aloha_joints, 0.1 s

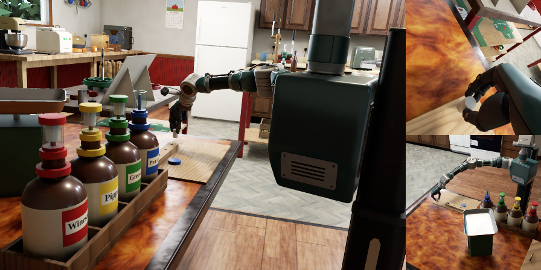R joints 93 47 -109 48 77 -51 45, 714 -480 826, -1 1 -100, 82 -58 -2, 16, tips 15 30 124, 24 61 126, 7 61 125, -10 42 58, -21 41 53. Torso joints 576. Base. Camera -111 764 1202, 47 -84 -25, -86 -50 7
[1.620, 0.827, -1.899, 0.830, 1.351, -0.881, 0.786, 0.17, 0.015, 0.030, 0.124, 0.024, 0.061, 0.126, 0.007, 0.061, 0.125, -0.010, 0.042, 0.058, -0.021, 0.041, 0.053, 0.576, 0.000, 0.000, 0.000]

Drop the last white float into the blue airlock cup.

[1.721, 0.887, -1.900, 1.021, 1.282, -0.982, 0.863, 0.01, 0.016, 0.038, 0.122, 0.023, 0.056, 0.125, 0.006, 0.058, 0.124, -0.010, 0.043, 0.057, -0.021, 0.041, 0.053, 0.576, 0.000, 0.000, 0.000]
